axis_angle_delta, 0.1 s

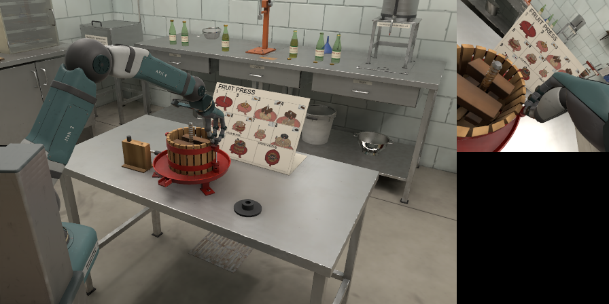R 568 -380 178, -1 -2 -100, 81 -59 0, 3, tips 15 37 124, 21 48 124, 5 60 125. Base. Camera -631 -428 716, 90 0 -44, 0 -100 1

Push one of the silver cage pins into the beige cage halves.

position: 0.0 0.0 0.0; rotation: 0.50 0.86 0.10 0.2; gripper: 0.0; thumb: 0.2 2.0 -0.8; index: -0.1 -0.2 -0.1; middle: 0.0 -1.5 -0.7
